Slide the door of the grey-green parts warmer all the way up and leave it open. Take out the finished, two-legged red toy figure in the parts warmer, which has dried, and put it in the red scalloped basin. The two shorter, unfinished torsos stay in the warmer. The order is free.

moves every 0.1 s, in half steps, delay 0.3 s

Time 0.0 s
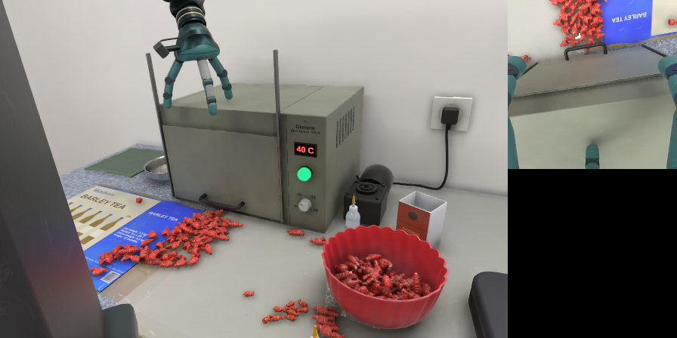C523 R469541441500600500464500593148t500416653i573542653m427542653e452465395

hold
R501496502503498501500
R505488517508494503500e504504499
R512474541517488504500e507522497
R519462555523482504500e511524496
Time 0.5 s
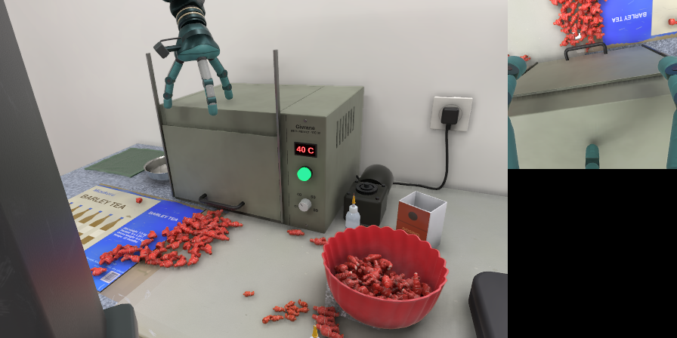C523 R469541441500600500464500593148t500416653i573542653m427542653e452465395

R524452560526480505500e513510495
R520458546521482505500
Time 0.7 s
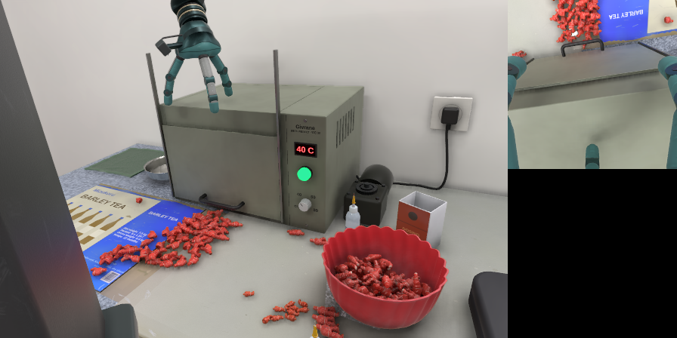C523 R470539444499600504462496592148t500416653i573542653m427542653e453463395

R513474527513488501500
R504488511
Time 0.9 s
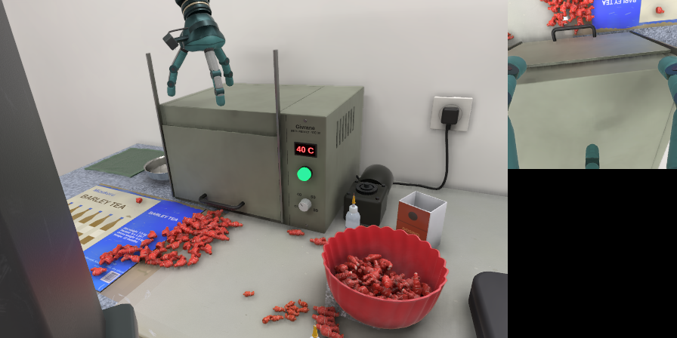C523 R472535450496599513455487588148t500416653i573542653m427542653e453466394

hold
hold
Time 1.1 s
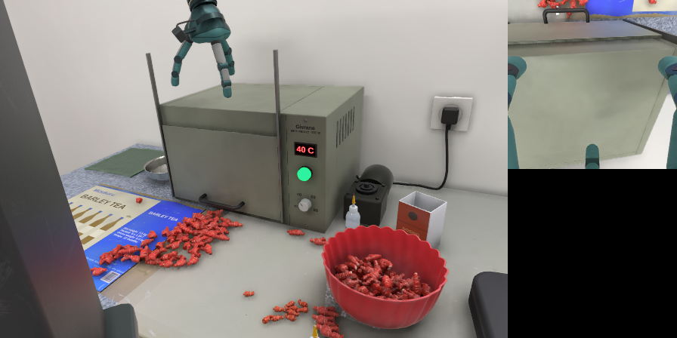C523 R474531455494598519450480585148t500416653i573542653m427542653e455467394

hold
R502496506503506503500t500504500i497498500m503498500
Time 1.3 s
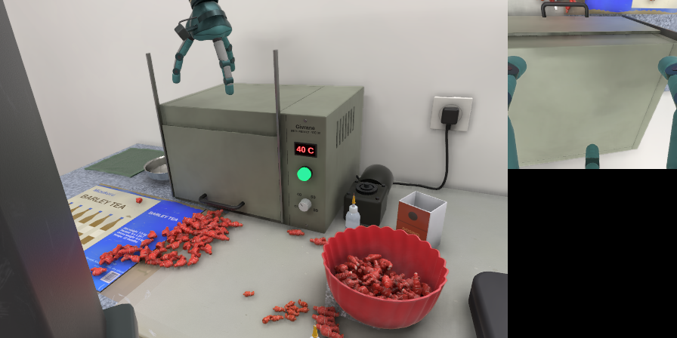C523 R474530455494598520449480584148t500416653i573542653m427542653e455467394

R504490511507510506500t500509500i492495500m508495500
R507484517510516509500t500511500i490494500m510494500
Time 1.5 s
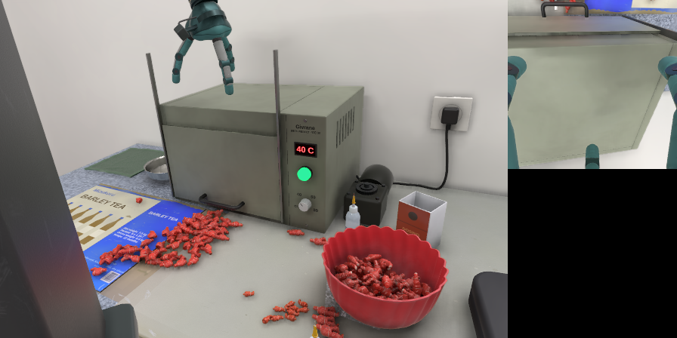C523 R474530455494598520449480584148t500416653i573542653m427542653e455467394

R506484521513520512500t500510500i491495500m509495500
R507480528518524512500t500507500i491495500m509495500
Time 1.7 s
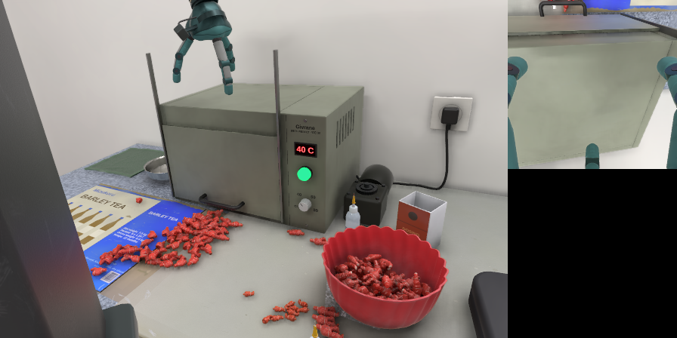C523 R474530456493597522452478585146t500419653i570541653m430541653e455467394

R505482530519526514500t500505500i491495500m509495500
R504486531519528516500t500505500i491495500m509495500
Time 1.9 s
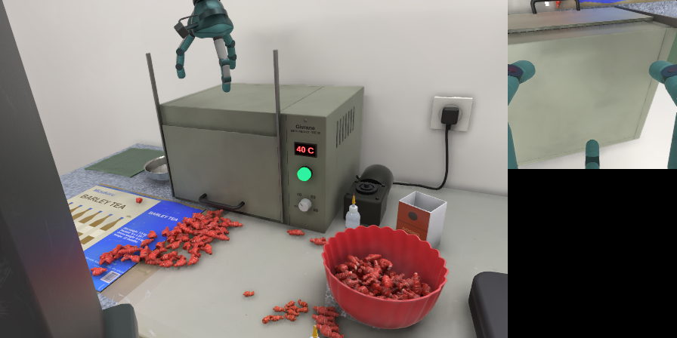C523 R475528458492596526458473586130t500426653i563537653m437537653e457464394

R504488531519528516500t500506500i491495500m509495500
R502490527519528516500t500508500i491495500m510495500
